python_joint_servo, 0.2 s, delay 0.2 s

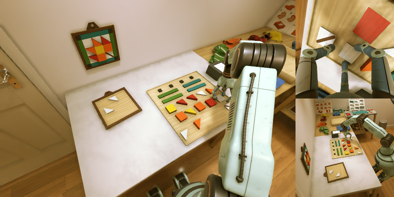R joints 48 49 69 -4 64 -48, 336 -470 31, -24 -1 -97, 97 4 -24, 55, tips 0 -36 147, 31 18 147, -31 18 146. Torso joints 221. Base. Camera 45 177 664, 58 -27 -77, -43 -90 0
arm.servo_j([0.833, 0.861, 1.203, -0.067, 1.118, -0.845])
arm.gripper.move(0.055)
arm.move_thumb(0.000, -0.036, 0.147)
arm.move_index(0.031, 0.018, 0.147)
arm.move_middle(-0.031, 0.018, 0.146)
torso.move(0.221)
base.move(0.000, 0.000, 0.000)

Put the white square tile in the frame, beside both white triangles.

arm.servo_j([0.833, 0.860, 1.210, -0.067, 1.111, -0.846])
arm.move_thumb(0.000, -0.036, 0.146)
arm.move_index(0.031, 0.018, 0.146)
arm.move_middle(-0.031, 0.018, 0.147)
